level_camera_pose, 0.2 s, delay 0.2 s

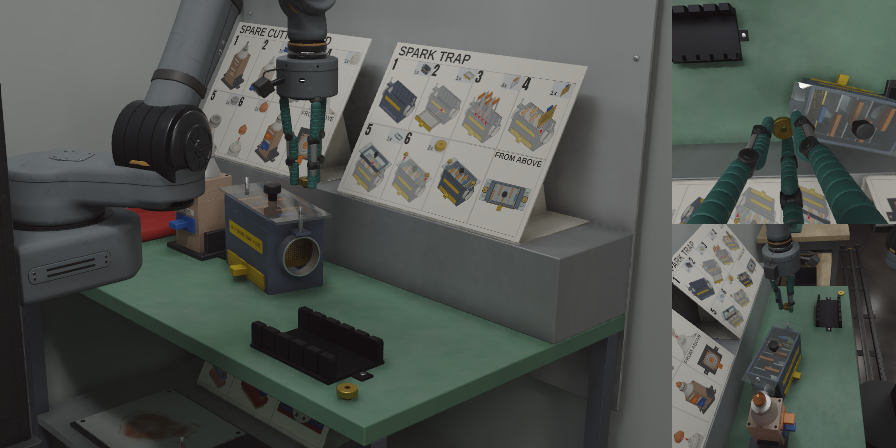R -44 412 1648, 0 100 -1, -99 0 14, 27. Camera 625, 0 29 96, 100 -1 0
R489603662500600499401500514027

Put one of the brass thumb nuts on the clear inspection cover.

R486602667500600500401500514000
